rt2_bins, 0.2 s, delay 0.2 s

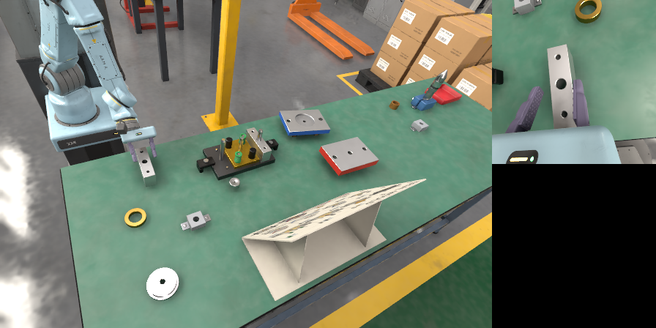R 493 148 61, 76 -2 -64, -3 -100 -1, 50. Camera 1157 94 765, -54 39 -74, 46 88 13

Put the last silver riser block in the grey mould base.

0 130 129 125 128 128 128 78
